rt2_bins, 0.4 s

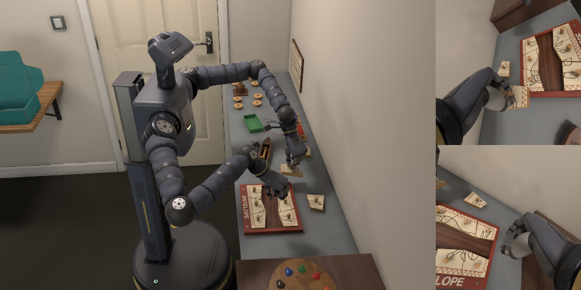R 500 -251 943, 0 0 -100, 100 0 0, 15, tips 15 26 125, 15 67 125, 7 43 74, -10 40 66, -21 39 60. L 549 15 885, -9 1 -100, -60 80 7, 1, tips 15 -35 124, 17 -58 125, 6 -45 63, -10 -42 56, -22 -41 51. Base. Camera 527 -1388 1976, -17 80 -57, 98 17 -5

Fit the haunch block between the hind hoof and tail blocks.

0 128 128 128 128 128 128 216 128 128 128 128 128 128 128 128 128 128 128 128 128 128 128 108 108 128 117 133 30 254 129 127 128 128 128 128 128 128 127 128 128 128 128 127 128 128 128 128
